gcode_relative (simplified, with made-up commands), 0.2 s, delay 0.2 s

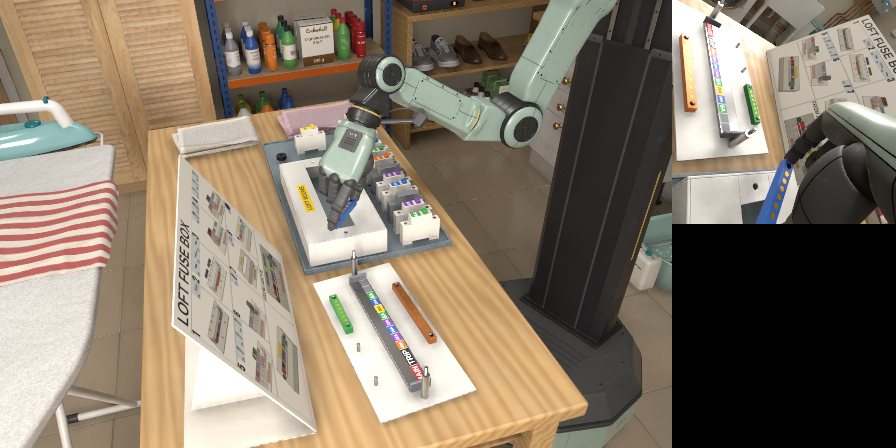R 660 -110 111, 10 -18 -98, 89 45 1, 57, tips 19 5 149, 19 107 151, 8 54 76, -13 52 67. Base. Camera 1196 627 735, -46 -66 -59, -80 60 -5

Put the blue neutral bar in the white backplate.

G91 G1 X24.9 Y41.8 Z0.4 A0.0 B0.0 C7.4 S41.2
